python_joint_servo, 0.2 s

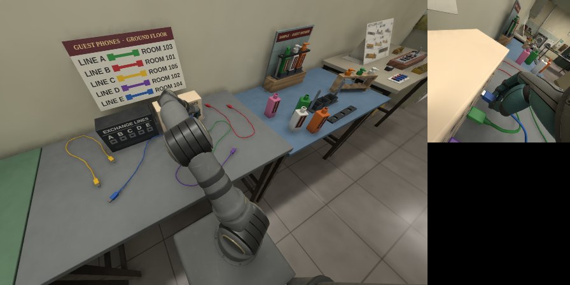R joints -24 36 -31 80 -24 56 109, 591 -89 67, 29 -1 -96, -3 -100 0, 7, tips 13 28 104, 18 49 105, 5 46 104. Torso joints 450. Base. Camera 5 120 580, 57 -32 -75, -49 -87 0
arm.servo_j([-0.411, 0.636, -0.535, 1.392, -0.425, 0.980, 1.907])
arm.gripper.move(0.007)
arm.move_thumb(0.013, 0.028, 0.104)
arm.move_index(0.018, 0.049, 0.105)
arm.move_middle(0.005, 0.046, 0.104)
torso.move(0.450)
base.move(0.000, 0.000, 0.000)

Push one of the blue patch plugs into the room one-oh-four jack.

arm.servo_j([-0.395, 0.673, -0.523, 1.328, -0.409, 0.992, 1.898])
arm.gripper.move(0.000)
arm.move_thumb(0.018, 0.065, 0.082)
arm.move_index(0.016, 0.023, 0.090)
arm.move_middle(0.004, 0.032, 0.097)
